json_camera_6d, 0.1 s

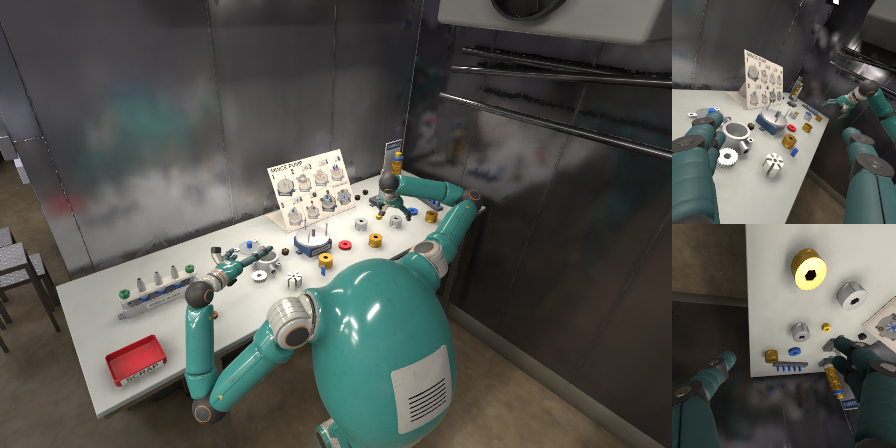R 240 -49 1546, 23 41 88, -81 -42 40, 108, tips 0 -63 145, 12 62 146, -12 62 146. L -272 89 1196, 38 -42 83, 87 -15 -47, 126, tips 0 75 145, 12 -74 147, -12 -74 147. Base. Camera 960, 4 -85 -53
{"right": {"position": [0.240, -0.049, 1.546], "rotation": [-0.537, 0.811, -0.232, -0.811, -0.422, 0.404], "gripper": 0.108, "thumb": [0.000, -0.063, 0.145], "index": [0.012, 0.062, 0.146], "middle": [-0.012, 0.062, 0.146]}, "left": {"position": [-0.272, 0.089, 1.196], "rotation": [-0.318, -0.897, -0.307, 0.869, -0.146, -0.472], "gripper": 0.126, "thumb": [0.000, 0.075, 0.145], "index": [0.012, -0.074, 0.147], "middle": [-0.012, -0.074, 0.147]}, "base": [0.000, 0.000, 0.000]}

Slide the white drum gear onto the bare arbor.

{"right": {"position": [0.239, -0.049, 1.546], "rotation": [-0.537, 0.811, -0.232, -0.812, -0.422, 0.404], "gripper": 0.107, "thumb": [0.000, -0.063, 0.145], "index": [0.012, 0.062, 0.146], "middle": [-0.012, 0.062, 0.146]}, "left": {"position": [-0.273, 0.089, 1.195], "rotation": [-0.318, -0.897, -0.308, 0.869, -0.146, -0.473], "gripper": 0.126, "thumb": [0.000, 0.075, 0.145], "index": [0.012, -0.074, 0.147], "middle": [-0.012, -0.074, 0.147]}, "base": [0.003, 0.028, 0.025]}
